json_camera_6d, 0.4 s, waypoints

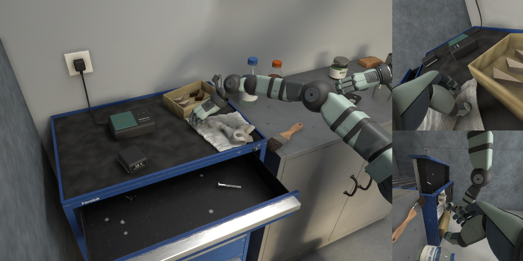R 482 -127 1024, -53 26 81, -81 11 -57, 31, tips 13 18 105, 18 61 105, 3 61 105, -11 61 102. L 4 -35 1141, -21 55 81, 83 -34 45, 22, tips 13 -15 104, 13 -62 106, 5 -37 63, -8 -34 55. Camera 806, 0 -79 -61
{"right": {"position": [0.482, -0.127, 1.024], "rotation": [0.234, 0.960, -0.152, -0.814, 0.108, -0.571], "gripper": 0.031, "thumb": [0.013, 0.018, 0.105], "index": [0.018, 0.061, 0.105], "middle": [0.003, 0.061, 0.105], "ring": [-0.011, 0.061, 0.102]}, "left": {"position": [0.004, -0.035, 1.141], "rotation": [-0.522, -0.761, 0.386, 0.828, -0.341, 0.445], "gripper": 0.022, "thumb": [0.013, -0.015, 0.104], "index": [0.013, -0.062, 0.106], "middle": [0.005, -0.037, 0.063], "ring": [-0.008, -0.034, 0.055]}}

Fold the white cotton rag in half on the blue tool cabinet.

{"right": {"position": [0.481, -0.127, 1.024], "rotation": [0.234, 0.960, -0.152, -0.814, 0.108, -0.570], "gripper": 0.031, "thumb": [0.013, 0.018, 0.105], "index": [0.018, 0.061, 0.105], "middle": [0.004, 0.062, 0.105], "ring": [-0.011, 0.061, 0.102]}, "left": {"position": [-0.002, -0.030, 1.139], "rotation": [-0.523, -0.759, 0.388, 0.827, -0.342, 0.446], "gripper": 0.012, "thumb": [0.013, -0.020, 0.104], "index": [0.013, -0.053, 0.106], "middle": [0.005, -0.036, 0.063], "ring": [-0.008, -0.034, 0.055]}}
